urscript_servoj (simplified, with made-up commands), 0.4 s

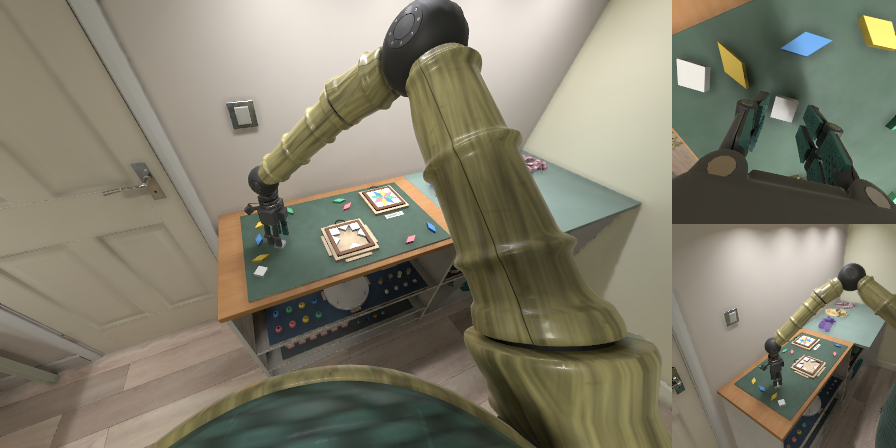R joints 124 -1 40 95 -46 -47 -7, 719 113 63, 0 0 -100, 93 -37 0, 46. Torso joints 588. Base. Camera 132 -13 642, 73 -10 -68, -14 -99 0
servoj([2.1670, -0.0091, 0.6930, 1.6558, -0.8082, -0.8174, -0.1236])
rq_move(150)
set_torso([0.588])
set_base([0.000, 0.000, 0.0000])

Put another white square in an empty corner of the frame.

servoj([2.1648, -0.0079, 0.6916, 1.6563, -0.8103, -0.8129, -0.1260])
set_base([0.000, 0.000, 0.0004])
